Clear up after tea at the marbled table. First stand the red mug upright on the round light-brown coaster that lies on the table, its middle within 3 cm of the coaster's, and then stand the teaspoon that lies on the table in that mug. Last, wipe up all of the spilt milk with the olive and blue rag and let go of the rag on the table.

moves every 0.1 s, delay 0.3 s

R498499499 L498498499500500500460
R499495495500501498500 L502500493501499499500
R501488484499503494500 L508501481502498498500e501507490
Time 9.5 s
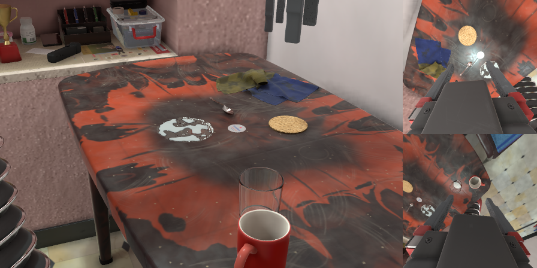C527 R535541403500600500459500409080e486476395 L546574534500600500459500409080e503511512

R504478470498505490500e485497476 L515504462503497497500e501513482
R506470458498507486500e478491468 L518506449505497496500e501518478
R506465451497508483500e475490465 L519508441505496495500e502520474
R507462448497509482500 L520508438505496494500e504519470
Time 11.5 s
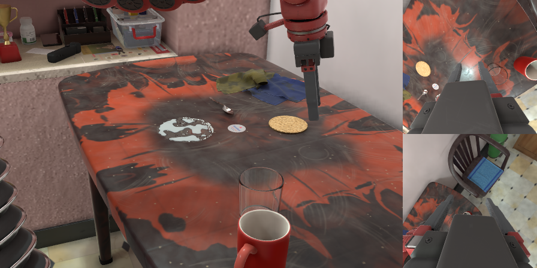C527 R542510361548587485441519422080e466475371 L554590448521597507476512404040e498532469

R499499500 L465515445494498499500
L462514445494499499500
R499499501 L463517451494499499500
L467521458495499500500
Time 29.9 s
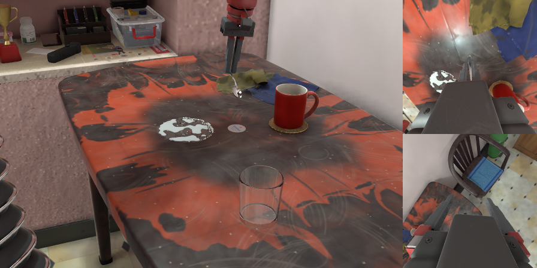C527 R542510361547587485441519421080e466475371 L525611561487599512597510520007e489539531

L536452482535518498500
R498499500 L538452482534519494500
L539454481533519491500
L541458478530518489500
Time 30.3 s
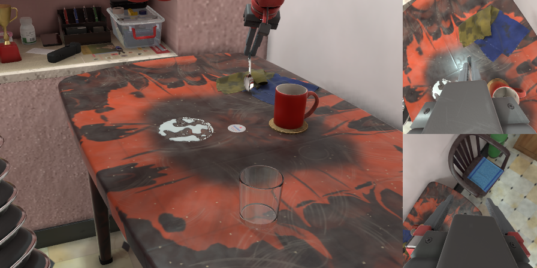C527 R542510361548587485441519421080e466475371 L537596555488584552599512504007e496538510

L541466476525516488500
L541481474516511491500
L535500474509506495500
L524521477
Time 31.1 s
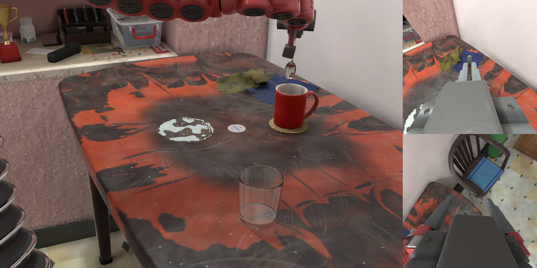C527 R542510361548587485441519421080e466475371 L562582541518550585598500479007e499544481

L496544492
L498536493
L499526495
L499513499
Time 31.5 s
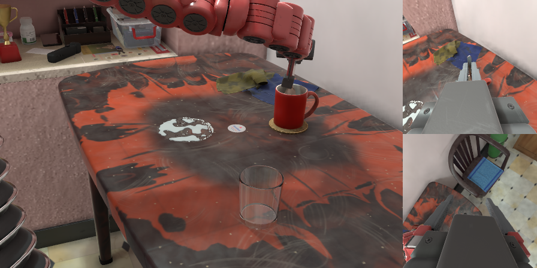C527 R541510361548587485441519421080e466475371 L561598538519549585598500478007e501548474

hold
L498499500
hold
R499499500
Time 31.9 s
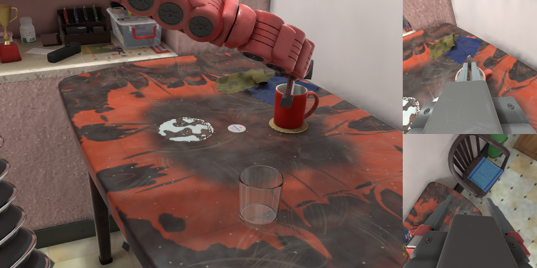C527 R542510361548587485441519421080e466475371 L562607536519550585597500478007e503551472

hold
hold
L498498501
L497498501
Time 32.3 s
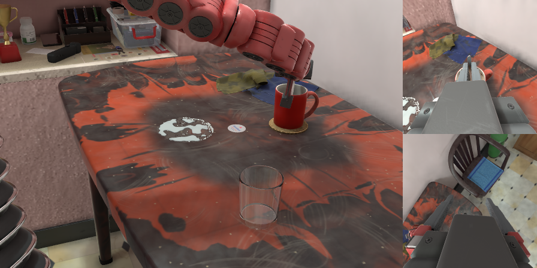C527 R542510361548587485441519421080e466475371 L562607536519550584597500478007e503551472

hold
hold
hold
L498499500500500500517
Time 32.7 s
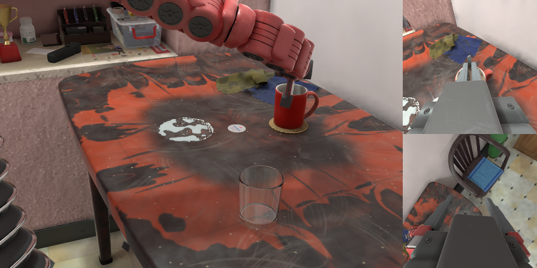C527 R542510361548587485441519421080e466475371 L561607536519550584597500478007e503551472

hold
L498498500
hold
hold
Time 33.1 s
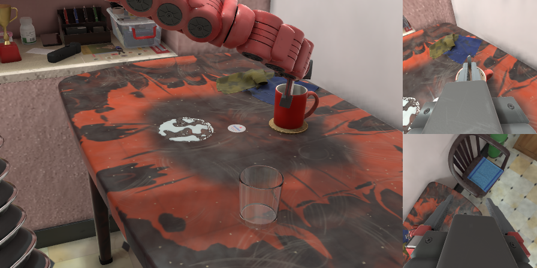C527 R542510361548587485441519421080e466475371 L561607536519550584597500478007e503551472

hold
hold
hold
L498496500
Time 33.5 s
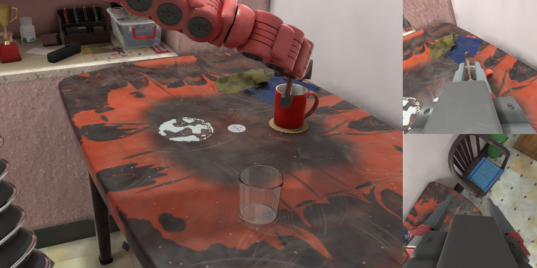C527 R542510361548587485441519421080e466475371 L561607536519550584597500478024e503551472

L497485497
L495472495500500500540e490495499
L492459498497501502540
L489454506494503506540
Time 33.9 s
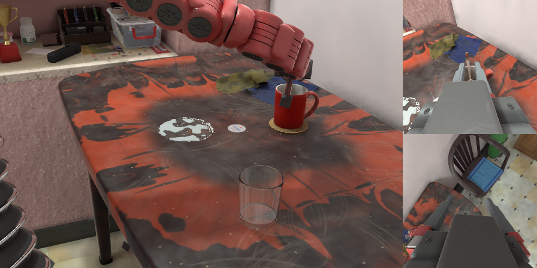C527 R542510361548587485441519421080e466475371 L561607536519550584597500478024e503551472

L488463524489506510530
L486479542485510514500
L484497556483512515500
R499499500 L483508560482514513500
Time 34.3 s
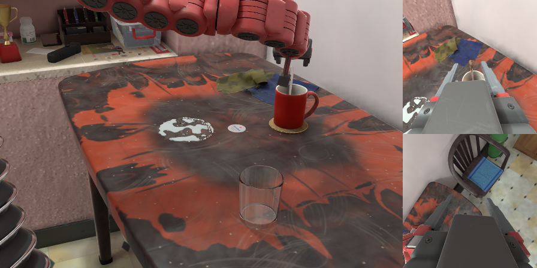C527 R542510361547587485441519421080e466475371 L559594536519554582597503476061e497550477

Re501500500 L483515561484515510500e479500574
L483517561485517506500
L485517562487518502500
L485517562489518499500
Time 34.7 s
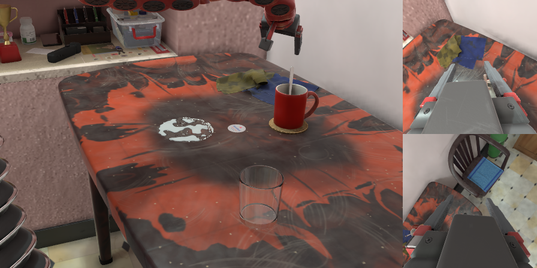C527 R542510361547587485441519422080e466475371 L554593553519572567591512461069e492544502

L485520561493518496500
R498499499 L485524560495517494500
L487530556498516493500
R498499499 L488535551500513493500
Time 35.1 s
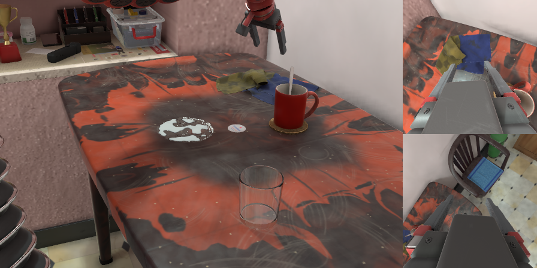C527 R542510361547587485441519422080e466475371 L551599570527581552582509443069e483545523

L493539538501509494500
L496541527501506495500
L500539515
L500534508
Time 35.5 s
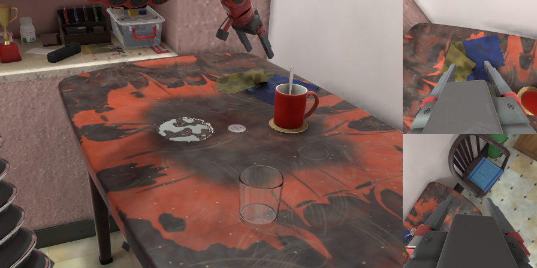C527 R542510361548587485441519421080e466475371 L546610591542580542569501427069e475549535

L501521503
L500511501
hold
hold
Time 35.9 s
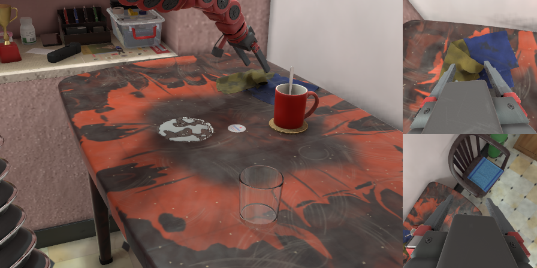C527 R542510361548587485441519421080e466475371 L547623597547579540566499425069e479553537

hold
L499499499
hold
L499499499
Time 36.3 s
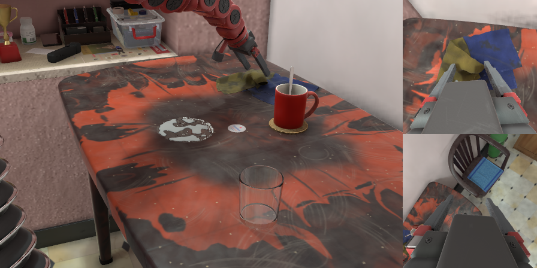C527 R542510361548587485441519421080e466475371 L547625597546579541566500425069e481553537

L500499499
hold
hold
hold
